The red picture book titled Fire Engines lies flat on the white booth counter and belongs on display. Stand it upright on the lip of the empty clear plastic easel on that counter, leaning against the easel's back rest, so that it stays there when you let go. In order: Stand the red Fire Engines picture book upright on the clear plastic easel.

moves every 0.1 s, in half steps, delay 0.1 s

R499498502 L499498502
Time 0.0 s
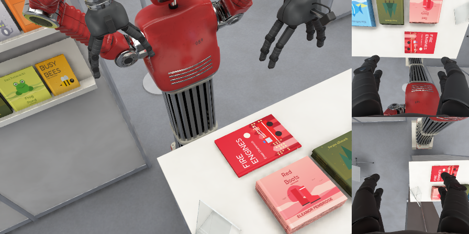C549 R449601390500600500591500541126t518426647i518574647m482574647r482426647e392579435 L557615397500600500409500459126t518574647i518426647m482426647r482574647e561585474

Lt500502499i500498499m500498499r500502499
Lt500510495i500490495m500490495r500510495
L499496502t500519488i500480489m500480489r500520489
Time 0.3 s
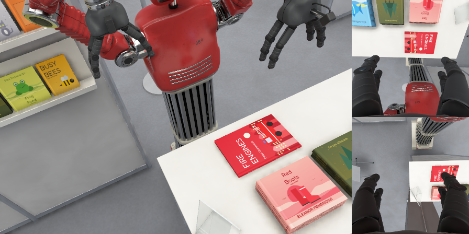C549 R449601390500600500591500541126t518426647i518574647m482574647r482426647e392579435 L557615397500600500409500459126t518577645i518424646m482424646r482576646e561585474

Lt500523483i500475484m500475484r500525484
Lt500518485i500480486m500480486r500520486
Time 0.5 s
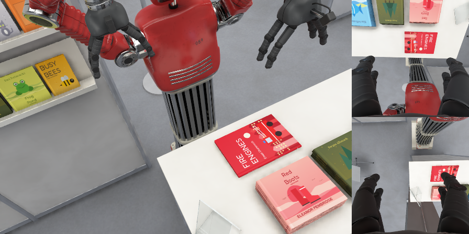C549 R449601390500600500591500541126t518426647i518574647m482574647r482426647e392579435 L557615397500600500409500459126t518591636i518409638m482409638r482591638e561585474

hold
hold
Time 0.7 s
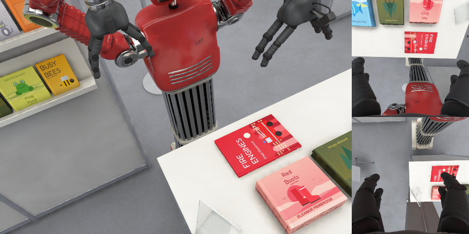C549 R449601390500600500591500541126t518426647i518574647m482574647r482426647e392579435 L557615397500600500409500459126t518600628i518400630m482400630r482600630e561585474

hold
R499498502 L499500502
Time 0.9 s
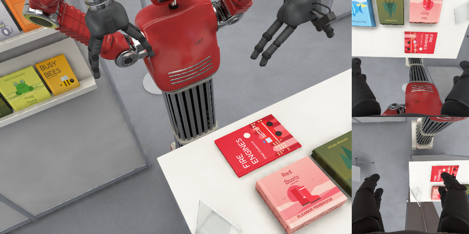C549 R449601390500600500591500541126t518426647i518574647m482574647r482426647e392579435 L557615397500600500409500459126t518601627i518398629m482398629r482602629e561585474

R500506500503496497500t500504500i500496500m500496500r500504500 L497510501500494500500
R503516497507492492500t500507500i500493500m500493500r500507500 L494524500500486500500e520506504
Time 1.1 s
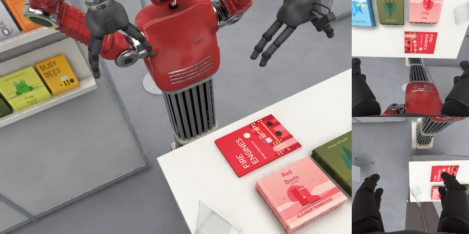C549 R449601390500600500591500541126t518426647i518574647m482574647r482426647e392579435 L557616397500600500409500459126t518601627i518398629m482398629r482602629e561585474

R505532493512486487500t500510500i500490500m500490500r500510500 L488544497500476500500
R508546490516484483500t500510500i500490500m500490500r500510500 L485562494500468500500
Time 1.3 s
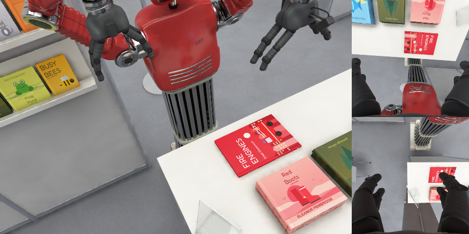C549 R449603390503600504590495544121t518431647i518568647m482568647r482432647e391580434 L556619397500600500412500453126t518601627i518398629m482398629r482602629e562586474

R511558489521480476500t500509500i500489500m500489500r500511500 L481578492500458500500e526512504
R513566490525476469500t500507500i500489500m500489500r500511500 L478586491500450500500e529516499
